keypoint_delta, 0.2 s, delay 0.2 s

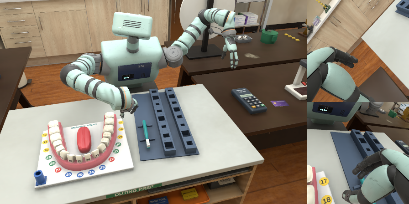R -111 625 793, -28 94 21, 62 0 78, 33, tips 12 17 104, 17 62 106, 3 63 105. L 362 512 1055, 0 100 0, -26 0 97, 81, tips 13 10 103, 18 -89 104, 3 -90 105. Base. Camera 733, 0 58 81, 100 0 0

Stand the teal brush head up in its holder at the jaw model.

R545513469512492567556492521t500500500i500500499m500499500 L500500500 B500500500
